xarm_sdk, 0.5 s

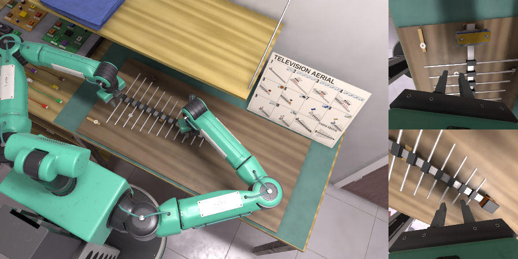R 483 -219 113, -1 0 -100, 66 -75 -1, 34. L 461 134 120, 1 0 -100, 97 -25 0, 26. Base. Camera 8 -413 1343, 37 15 -92, 45 -89 4
right.set_servo_cartesian([482.9, -218.7, 113.0, -179.6, 0.3, 41.5])
right.set_gripper_position(261)
left.set_servo_cartesian([460.5, 134.2, 120.4, 179.8, -0.3, 75.3])
left.set_gripper_position(201)
base.move(0.0, 0.0, 0.0)

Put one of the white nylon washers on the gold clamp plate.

right.set_servo_cartesian([473.6, -350.3, 112.5, -179.3, 0.1, 54.0])
left.set_servo_cartesian([468.6, 86.2, 89.5, 179.4, 0.0, 90.0])
base.move(0.0, -0.1, 0.0)
